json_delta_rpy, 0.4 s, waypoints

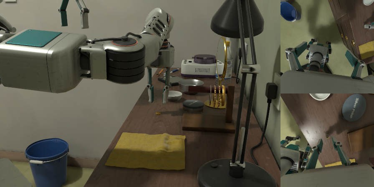R 636 -383 64, 0 0 -100, 50 -87 0, 39. L 489 -78 303, 0 0 -100, 0 -100 0, 144. Camera -82 -1108 397, 63 72 -30, 75 -66 -1

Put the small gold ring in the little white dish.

{"right": {"position": {"x": 1.2, "y": -2.1, "z": -49.8}, "rotation": {"roll": 0.0, "pitch": -0.1, "yaw": 0.0}}, "left": {"position": {"x": 0.1, "y": -0.1, "z": 0.0}}}
